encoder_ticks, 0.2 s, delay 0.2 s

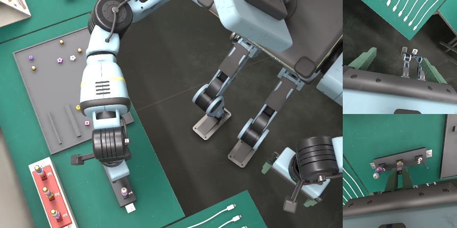R joints 132 12 -108 62 -73 81 -108, 630 -86 888, 0 0 -100, -42 -91 0, 12. L joints 7 133 40 114 128 -81 45, 426 284 1056, 0 0 -100, 0 -100 0, 110. Torso joints 350. Base. Camera 833 216 2099, -32 -22 -92, -64 76 4
3549,2180,814,2754,1219,2967,823,12,2128,3557,2501,3350,3507,1122,2560,110,350,0,0,2048

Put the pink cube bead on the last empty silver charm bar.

3547,2182,814,2757,1217,2966,823,27,2128,3558,2501,3349,3507,1122,2560,110,350,0,0,2048
